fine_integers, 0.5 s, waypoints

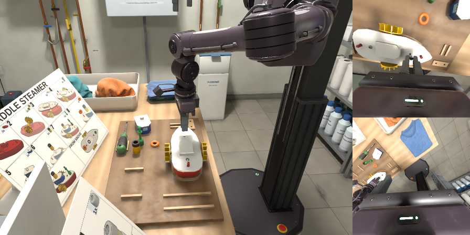R 396 -151 437, 0 0 -100, -53 -85 0, 110. L 419 208 109, 0 0 -100, 10 -100 0, 10. Base. Camera 498 950 615, -6 -84 -53, -100 7 0
39584,-15061,43653,30201,-8632,-53,11000,41936,20774,10897,31336,1511,-62,968,0,0,0

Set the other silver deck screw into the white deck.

39606,-15141,43682,30198,-8636,-43,11000,42008,20959,10058,31368,1968,14,0,-2,-3,0
